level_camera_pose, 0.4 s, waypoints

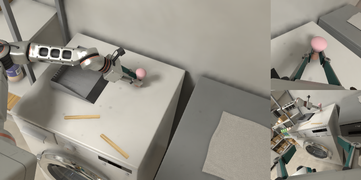R -29 1036 243, -12 31 94, 97 24 4, 144. L 43 1055 868, 74 66 16, 21 0 -98, 27. Camera 1952, 3 79 61, 100 -3 0
R493759311488531594597524504144 L511764467574566516521500402027

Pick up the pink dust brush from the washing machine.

L511761466559580498497500400000
